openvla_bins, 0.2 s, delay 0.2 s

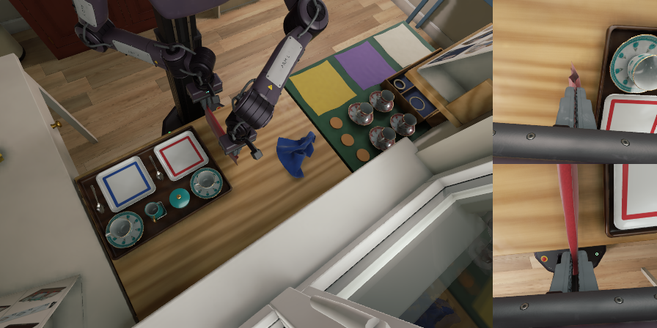R -148 -219 868, -11 34 93, -85 46 -27, 8. L -37 -44 816, -11 35 93, -85 45 -27, 2. Base. Camera 886, 12 -35 -93

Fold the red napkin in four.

128 129 127 128 128 128 0 128 128 128 128 128 128 0 128 128 128
